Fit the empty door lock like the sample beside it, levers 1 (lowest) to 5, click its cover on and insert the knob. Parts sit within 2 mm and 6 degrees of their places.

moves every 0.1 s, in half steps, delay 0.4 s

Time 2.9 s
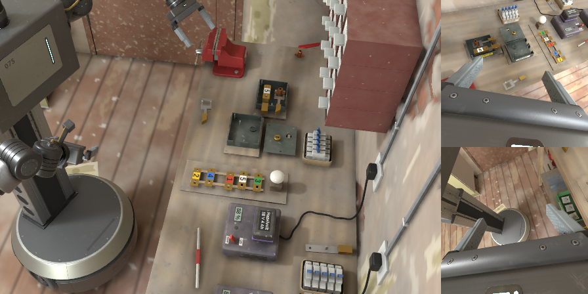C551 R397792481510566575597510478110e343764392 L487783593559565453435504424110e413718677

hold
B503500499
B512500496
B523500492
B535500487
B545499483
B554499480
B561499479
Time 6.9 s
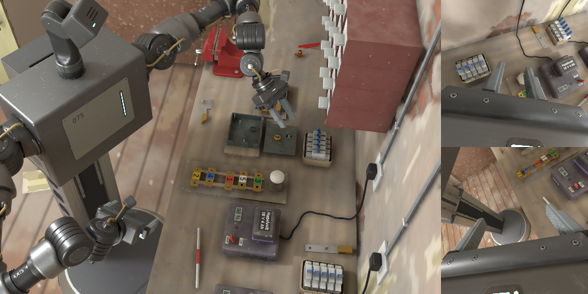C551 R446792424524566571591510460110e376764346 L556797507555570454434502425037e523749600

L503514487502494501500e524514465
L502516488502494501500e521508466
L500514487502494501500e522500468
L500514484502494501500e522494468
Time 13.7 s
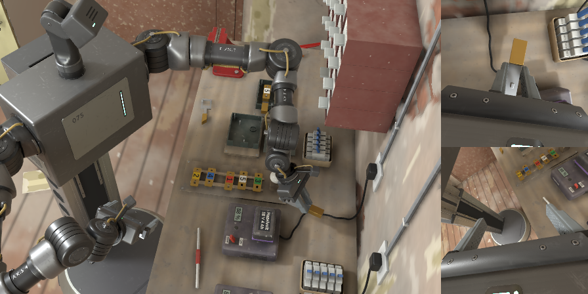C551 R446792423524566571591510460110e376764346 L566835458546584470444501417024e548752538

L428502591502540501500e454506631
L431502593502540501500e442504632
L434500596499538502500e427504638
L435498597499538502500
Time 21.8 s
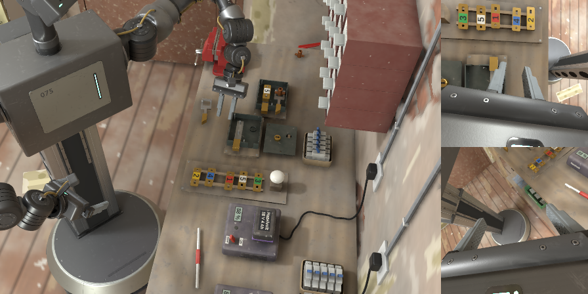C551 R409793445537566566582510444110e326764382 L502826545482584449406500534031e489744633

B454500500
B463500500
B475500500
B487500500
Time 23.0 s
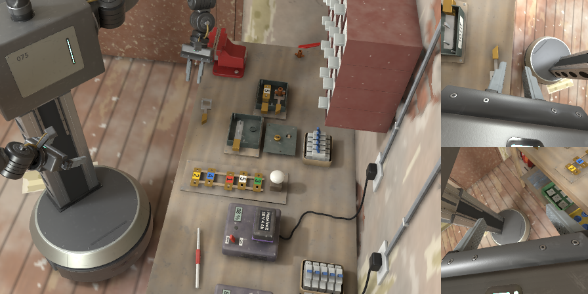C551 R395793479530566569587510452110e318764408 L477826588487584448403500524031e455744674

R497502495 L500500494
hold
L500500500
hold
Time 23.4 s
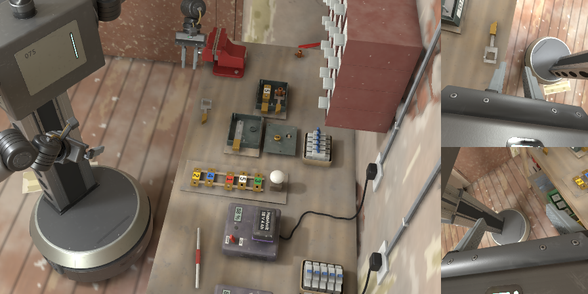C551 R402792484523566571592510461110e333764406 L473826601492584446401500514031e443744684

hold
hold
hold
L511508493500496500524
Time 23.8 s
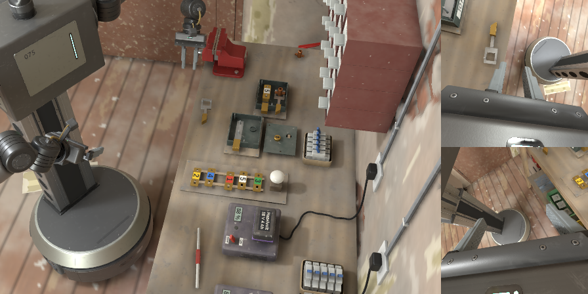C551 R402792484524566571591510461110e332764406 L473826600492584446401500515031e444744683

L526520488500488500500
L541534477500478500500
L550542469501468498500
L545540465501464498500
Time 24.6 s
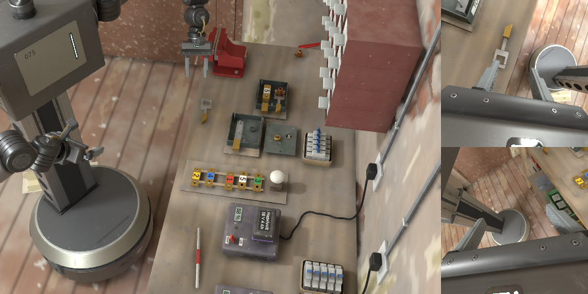C551 R402793484524566571591510461110e332764406 L483834594503584446400500494055e453747679

L511520472500460500500
L508518472500462500500
L508516472500462500500
L505514475503462500500
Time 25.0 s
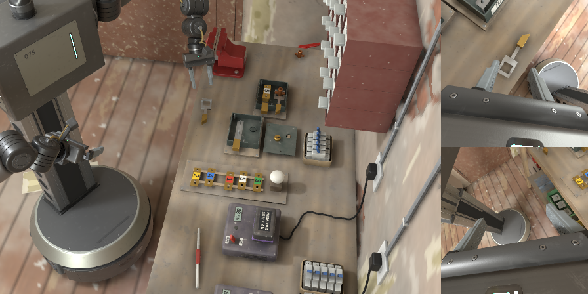C551 R402792484524566571591510461110e332764406 L487839587518585450406500467055e460749675

L502514476502462501500
L502514476502462501500
L501514474502460501500
L501514474502460501500
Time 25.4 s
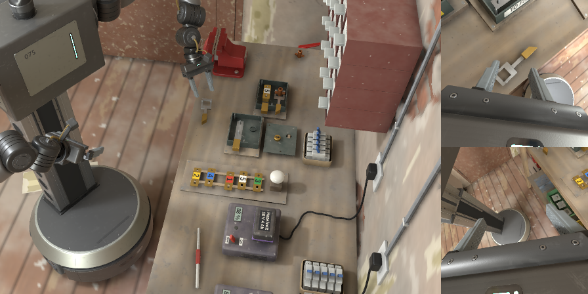C551 R402792484524566571591510461110e333764406 L488843582530585457418500442055e469752668

L500514476502462501500e569516409
L498514477502462501500e578512390
L500512479500464500500e581502364
L497512479502466501500e583496332
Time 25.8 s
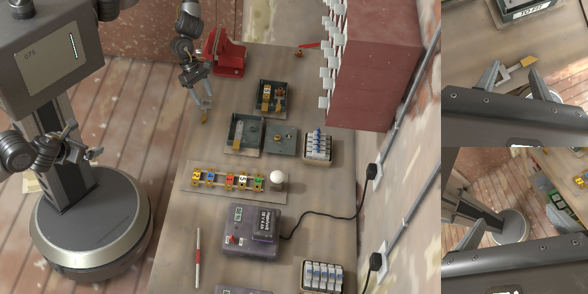C551 R402792484524566571591510461110e333764406 L489846577540586468437500422055e480756656

L500510482502468501500e572480304
L500508482502468501500e555470281
L501512483503464500500e532474262
L503510481503464500500e504476283
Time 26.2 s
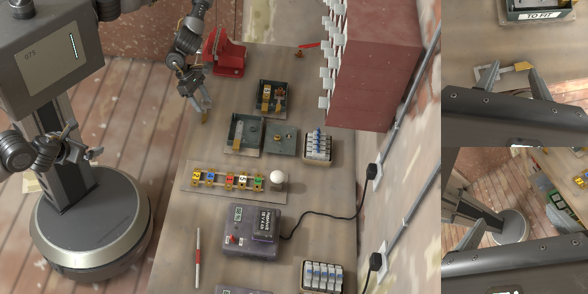C551 R402793484523566571591510461110e333764406 L488849573546586478458499409055e496758631

L503508484503468500500e490488333
Re500502500 L502506491503474500500e486494396
L500502497503484500500e490500447
hold
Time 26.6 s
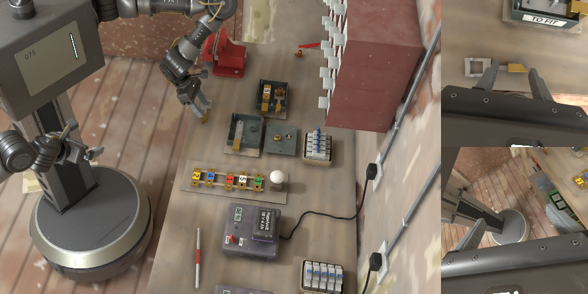C551 R402792483524566571591510461110e332764406 L488850568549587489480499402055e503753588

hold
hold
L500502500
L500508500
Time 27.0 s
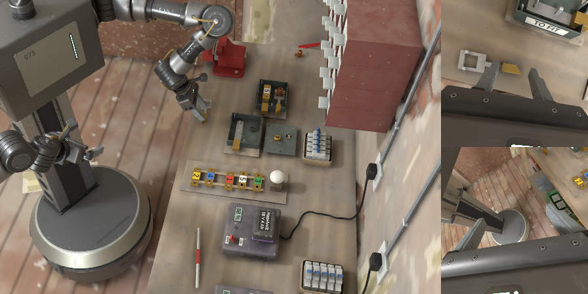C551 R402793484523566571591510461110e332764406 L488851567550586496492500400055e501752574

L500516500
L500526500
L500530500500498500500
L500528500
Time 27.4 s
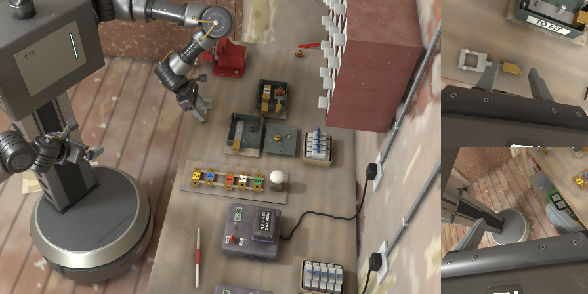C551 R402793483524566571591510461110e332764406 L488852567550587496492500400055e501753575

L500520497
L498512499
hold
hold
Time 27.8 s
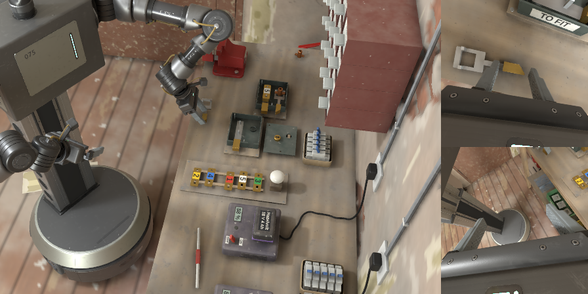C551 R402793484524566571591510461110e332764406 L488857567550587497493500400055e501758576

L502500501500500500460
L502500501500500500460
L500500500500500500460
L500500500500500500490
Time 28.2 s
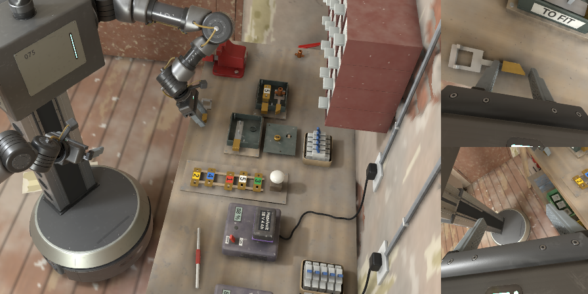C551 R402792484524566571591510461110e332764406 L488859566550586497493500400055e500759576

L500498500500500500490
L500484500500500500490
L501466498
L514444486500502500500
L532434472e509426529
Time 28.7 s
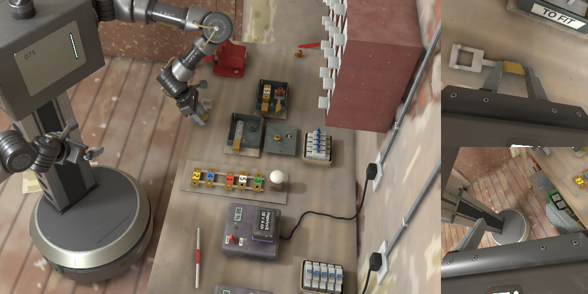C551 R402793484524566571591510461110e332764406 L488859566550587497493501400041e501759576

L556448453500502500500e507432556
L574474437500504500500e508470567
L587494429500506500500e506500561
L589498426500506500500e504518545
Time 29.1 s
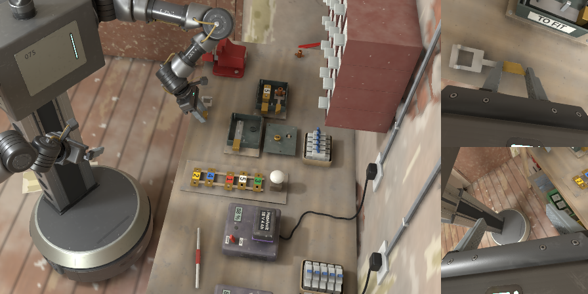C551 R402793484524566571591510461110e332764406 L490851565550587496492500400041e501749579

L589498426498506499500e504522527
L586498426498504499500e499514502
L584498429498504499500e500504482
L578498433500506500500
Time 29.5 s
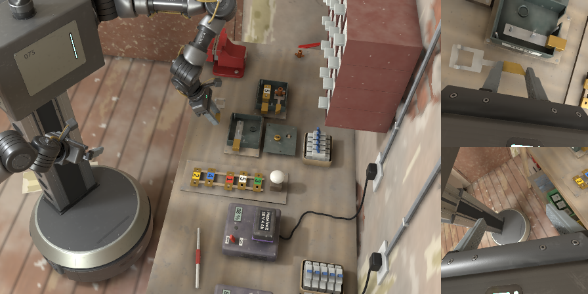C551 R402793484524566571591510461110e332764406 L505846552549587496490501401041e503747590

L561500450
L540502466
L519500484
L505498494
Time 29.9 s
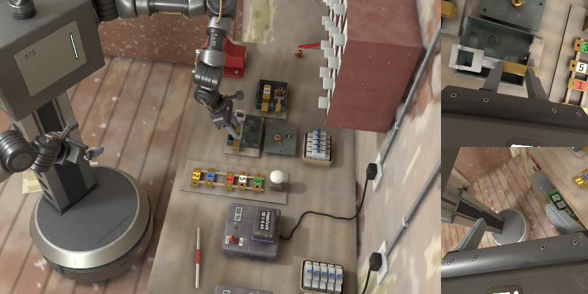C551 R402792484524566571591510461110e332764406 L522846537549587494487500401041e503748588

hold
hold
hold
hold
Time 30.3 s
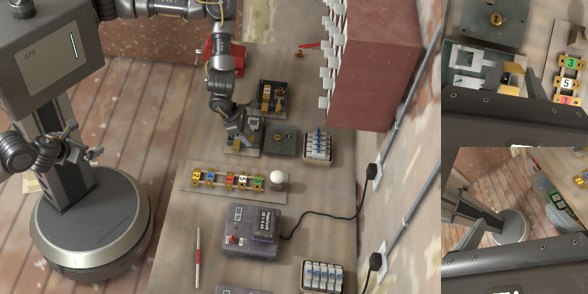C551 R402793484524566571591510461110e332764406 L530846531549587493485500401041e502749585

hold
hold
L499500502
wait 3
L499504502
L500512500501500498500
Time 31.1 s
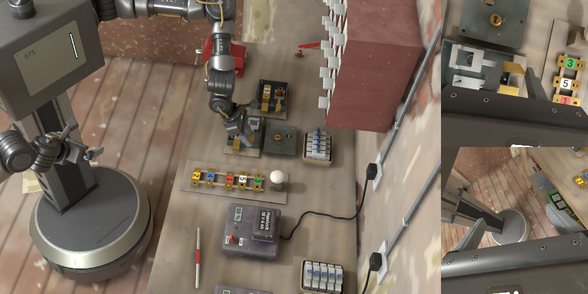C551 R402793484524566571591510461110e332764406 L530846531549587493485500401041e502749585

L500520500
L500524500
L499524502
L500522500
L499522502
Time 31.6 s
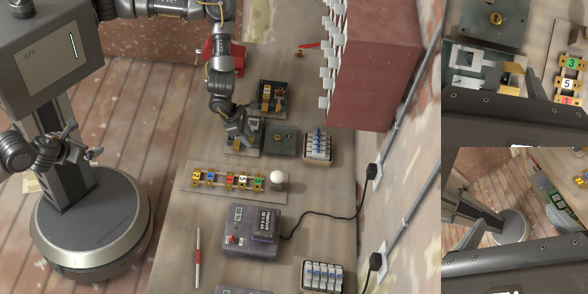C551 R402793484524566571591510461110e332764406 L530848531549587493485501401041e502751584

L499520502
L500510500
hold
hold
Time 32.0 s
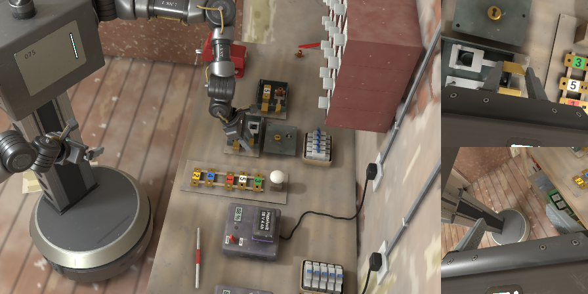C551 R402793484524566571591510461110e332764406 L530853531550587493485501401041e502754583

L500500500500500500510
L500500500500500500508
hold
hold
L498492499
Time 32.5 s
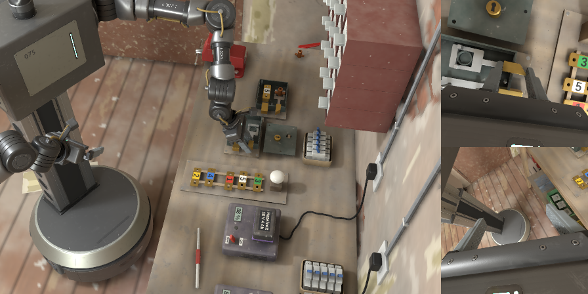C551 R402793484524566571591510461110e332764406 L530855531550587493485501401041e502755583

L498476499
L505460515
L516452540500500497500
L529460567498498496500e506470573
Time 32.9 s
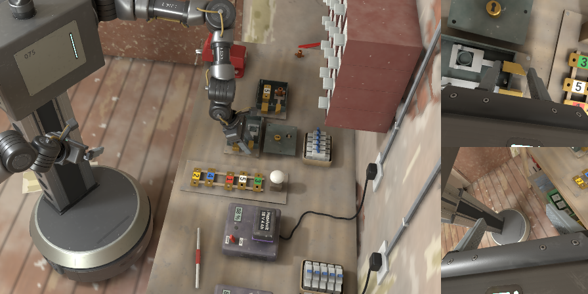C551 R402793484524566571591510461110e332764406 L530855531550587493485501401049e502755583

L541480590498498496500e502490599
L547494606498496496483e496506615
L550500611500496494500
L548498607500498494500
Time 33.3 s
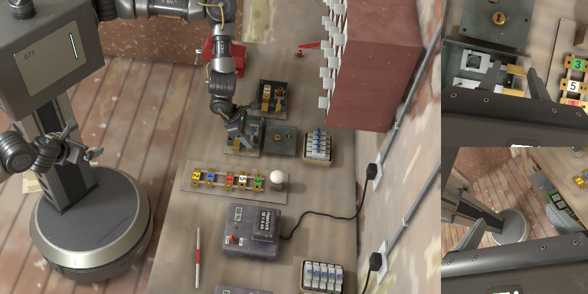C551 R402793483524566572591510461110e332764406 L532847536551586493485501401049e503749592

L548500607500498494500
L547498606500498494500
L548498607500496494500e468514596
L548498610500496494500
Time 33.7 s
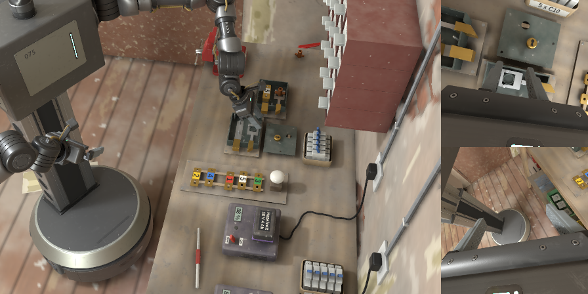C551 R402792484524566571591510461110e332764406 L542846557554584494487500401032e501751615

L548500610500496494500
L548498607498498493500
L547498606498498493500
L547498608500498494500
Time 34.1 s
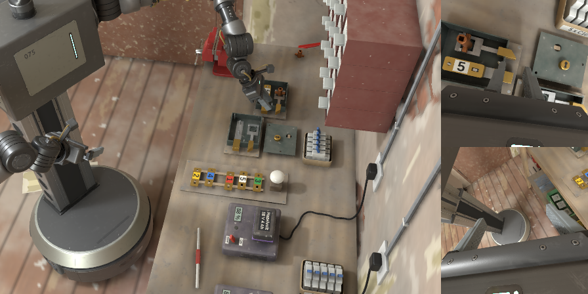C551 R402793484524566571591510461110e332764406 L552845578557582495489501401032e495753634

L548498607500496494500
L548500607500496494500
L548498607500496494500
L548498607500498494500
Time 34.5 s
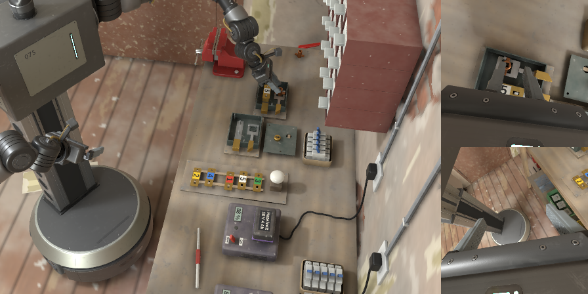C551 R402792484524566571591510461110e332764406 L562845600560580495491500400032e488754647

L547498608501498493500
L545498607501496493500
L547498606500496494500
L548500604500496494500
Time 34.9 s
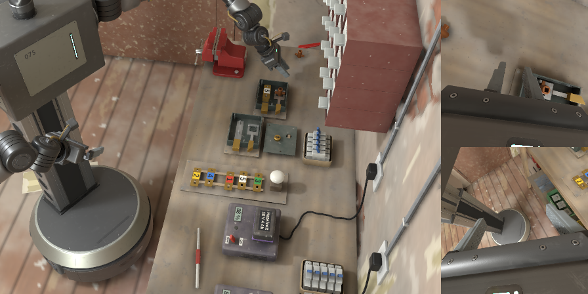C551 R402793484524566571591510461110e332764406 L572845622563578496494500400032e484755652

L546502603500496494500
L536510581500498494500
L521524547
L509526518
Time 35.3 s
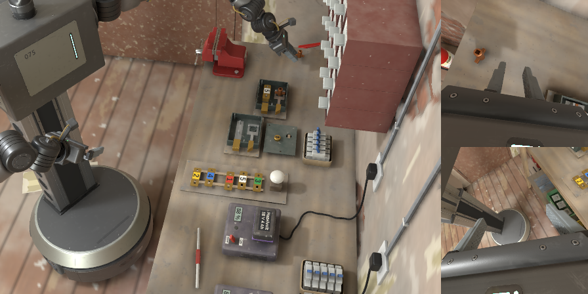C551 R402792484524566571591510461110e332764406 L582845644566575497496500400032e485758651

L502516504
hold
hold
hold
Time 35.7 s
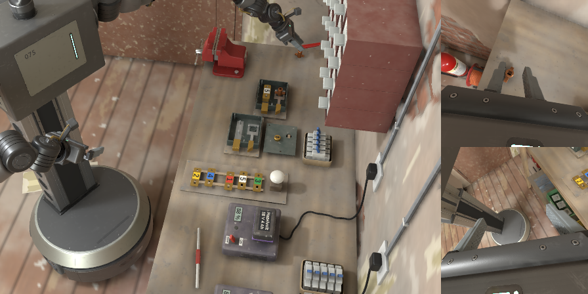C551 R402792484524566571591510461110e332764406 L588848658568573497496500400032e487766645

hold
L498512499500498500500
L497526500500496500500
L497534500
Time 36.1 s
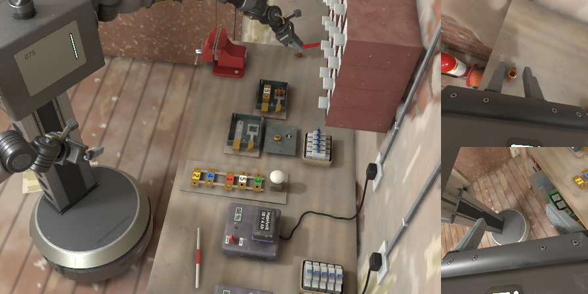C551 R402792484524566571591510461110e332764406 L588849658568573498497500400032e488767644

L500530500
L500518500
hold
hold
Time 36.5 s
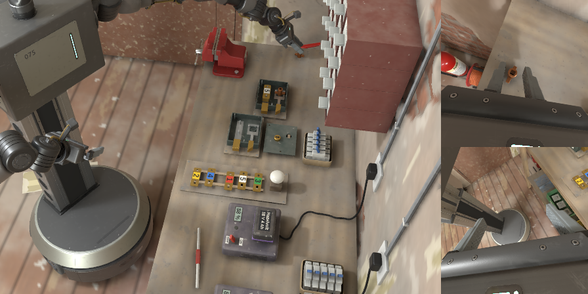C551 R402793484524566571591510461110e332764406 L588852658568573499499500400032e488770642

L497500500500500500468
hold
L500500500
hold
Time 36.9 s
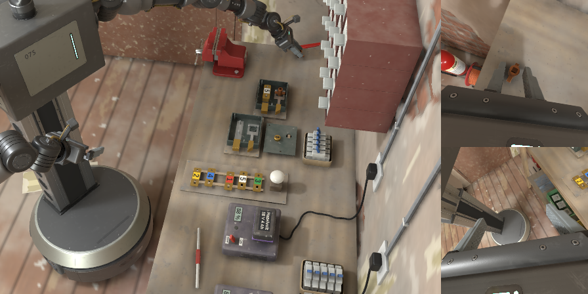C551 R402793484524566571591510461110e332764406 L588856658568573499499500400032e488773641

hold
hold
L500496500
L500484500
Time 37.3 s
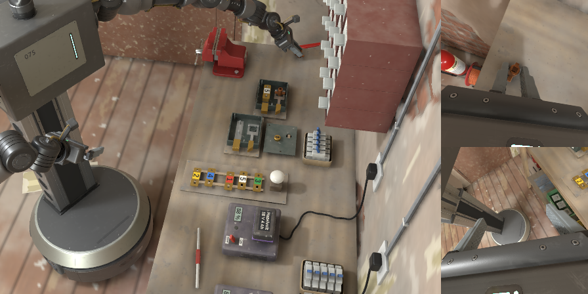C551 R402793484524566571591510461110e332764406 L588856658568573499499500400017e488773641

L498466499
L492444488500498500500
L482432469
L470444440500498500500
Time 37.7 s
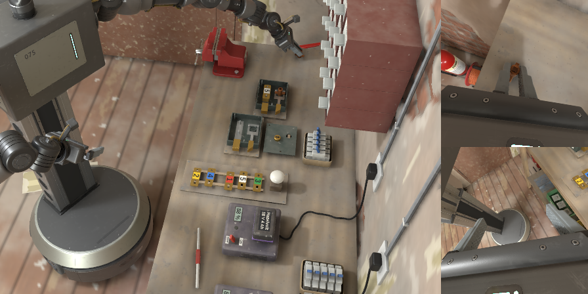C551 R402793484524566571591510461110e332764406 L588855658568573499499500400016e488772641

L458468417500498500500
L454488403500496500500
L452498402500496500500
L452500399500496500500
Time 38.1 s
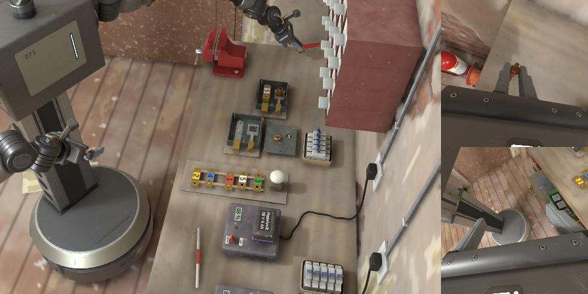C551 R402793484523566571591510461110e332764406 L586844654568573500500500400016e484758651

L451500400499496502500
L451500398499496502500
L449500399500496500500
L451500400500496500500
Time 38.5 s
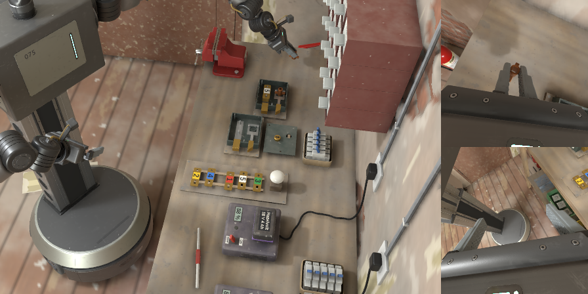C551 R402793484523566571591510461110e332764406 L576842635569573502503501400016e481755656

L451502403500496500500e529500457
L451502400500496500500
L452498402500494500500
L451500400
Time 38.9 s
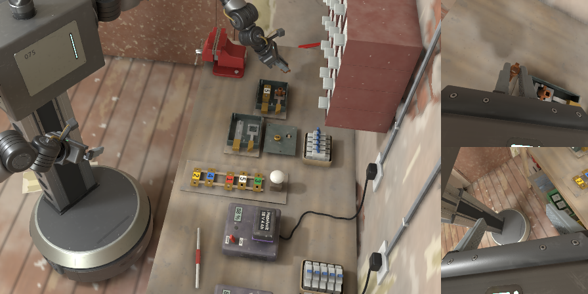C551 R402793484524566571591510461110e332764406 L566842615568573504506500400016e484755652

L451500400502496501500
L451500400502494501500
L451500400500494500500
L451502400500494500500e540504379
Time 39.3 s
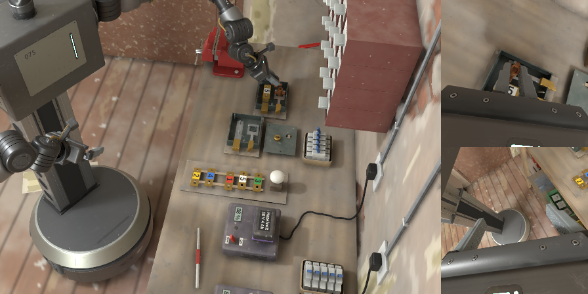C551 R402793484524566571591510461110e332764406 L556842595568573506509500400016e491756640

L451500403e532498373
L453498404500494500500e529486362
L456502413e516478361
L468504436502496501500e507474387
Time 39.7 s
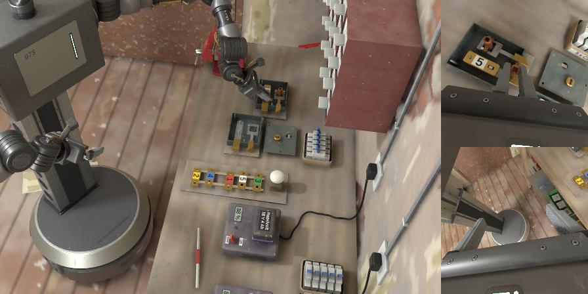C551 R402793484524566571591510461110e333764406 L545842575568573508512500401016e499758620

L480510462e501480425
L492508485
hold
hold
